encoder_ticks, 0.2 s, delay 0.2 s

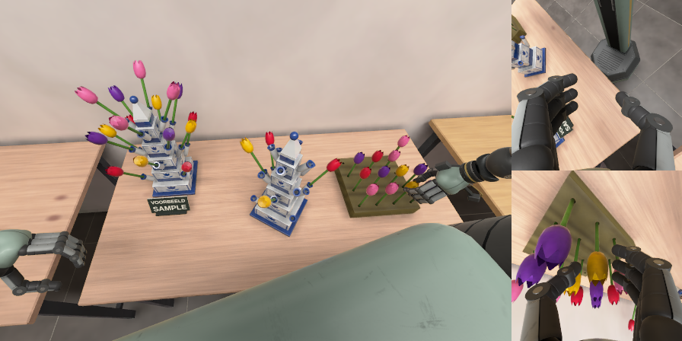R joints 103 108 -129 81 -51 21 -58, 305 -659 177, 33 24 -91, -58 81 0, 44, tips 0 -32 145, 23 30 147, 0 30 146, -23 30 147. L joints 97 78 -111 107 -79 37 53, 345 336 308, -34 -54 -77, -49 80 -34, 55, tips 0 37 145, 23 -36 147, 0 -36 147, -23 -36 147. Torso joints 855. Base. Head -19 55. Camera 120 -24 830, 54 -18 -82, -32 -95 0
3225,3272,580,2975,1469,2284,1385,44,0,-32,145,23,30,147,0,30,146,-23,30,147,3157,2933,789,3266,1146,2469,2652,55,0,37,145,23,-36,147,0,-36,147,-23,-36,147,855,0,0,2048,1833,2679

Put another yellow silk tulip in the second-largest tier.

3223,3274,583,2976,1467,2284,1383,36,0,-26,145,23,25,147,0,26,147,-23,24,147,3157,2933,789,3266,1146,2469,2652,55,0,38,145,23,-36,147,0,-36,147,-23,-35,147,855,0,0,2048,1833,2679
